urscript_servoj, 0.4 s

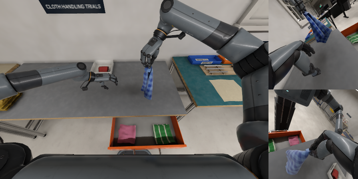R joints 84 54 -61 85 131 -92 -73, 542 -84 1171, 0 0 -100, -61 79 0, 0, tips 13 37 124, 24 49 124, 6 53 126, -13 47 121. L joints 60 78 -75 105 139 -30 -66, 556 168 981, 12 -30 -95, -34 89 -32, 60, tips 17 -9 124, 27 -85 125, 6 -85 124, -16 -85 121. Torso joints 737. Base. Head 0 52. Camera 126 0 1485, 62 0 -79, 0 -100 0
servoj([1.4583, 0.9362, -1.0656, 1.4892, 2.2789, -1.6090, -1.2785]) # right
rq_move(255) # right
set_thumb([0.013, 0.037, 0.124]) # right
set_index([0.024, 0.049, 0.124]) # right
set_middle([0.006, 0.053, 0.126]) # right
set_ring([-0.013, 0.047, 0.121]) # right
servoj([1.0540, 1.3629, -1.3109, 1.8295, 2.4336, -0.5209, -1.1589]) # left
rq_move(96) # left
set_thumb([0.017, -0.009, 0.124]) # left
set_index([0.027, -0.085, 0.125]) # left
set_middle([0.006, -0.085, 0.124]) # left
set_ring([-0.016, -0.085, 0.121]) # left
set_torso([0.737])
set_base([0.000, 0.000, 0.0000])
set_head([-0.0016, 0.9079])

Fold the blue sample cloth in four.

servoj([1.4633, 0.8902, -1.0542, 1.4512, 2.2801, -1.6943, -1.3733]) # right
set_thumb([0.019, 0.054, 0.117]) # right
set_index([0.023, 0.040, 0.120]) # right
set_middle([0.006, 0.047, 0.122]) # right
set_ring([-0.012, 0.047, 0.121]) # right
servoj([0.9998, 1.3527, -1.2520, 1.8010, 2.4891, -0.5506, -1.2406]) # left
rq_move(97) # left
set_thumb([0.016, -0.009, 0.123]) # left
set_index([0.027, -0.085, 0.124]) # left
set_base([0.000, 0.000, -0.0001])
set_head([-0.0002, 0.9077])
